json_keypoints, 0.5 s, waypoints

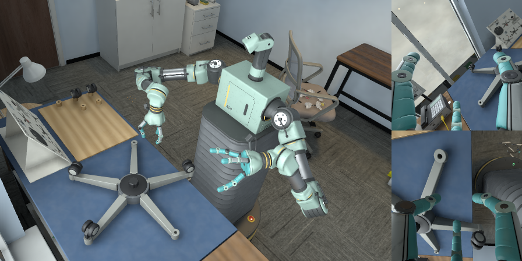R 426 -204 131, 9 3 -100, -80 59 -6, 68, tips 0 -42 146, 36 21 147, -36 21 146. L 477 249 366, 88 -47 -8, -47 -88 -4, 142, tips 0 82 147, 71 -41 147, -71 -41 147. Base. Camera 1095 681 1172, -55 -51 -66, -75 65 12
{"right": {"points": [415.3, -207.8, 250.3, 461.7, -230.2, 133.3, 390.9, -178.3, 128.4], "thumb": [0.0, -41.9, 146.1], "index": [36.4, 21.1, 146.9], "middle": [-36.3, 21.1, 146.2]}, "left": {"points": [371.5, 305.7, 375.7, 438.6, 177.9, 363.4, 515.4, 320.5, 369.5], "thumb": [0.0, 82.0, 146.6], "index": [71.1, -41.0, 146.5], "middle": [-71.0, -41.0, 146.6]}, "base": [0.0, 0.0, 0.000]}

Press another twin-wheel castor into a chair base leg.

{"right": {"points": [407.9, -301.3, 250.3, 471.5, -341.4, 147.0, 415.0, -277.7, 125.0], "thumb": [0.0, -42.1, 146.1], "index": [36.2, 21.1, 147.0], "middle": [-35.9, 21.0, 146.1]}, "left": {"points": [371.3, 304.8, 375.9, 438.5, 177.1, 363.6, 515.2, 319.8, 369.7], "middle": [-71.1, -41.0, 146.5]}}
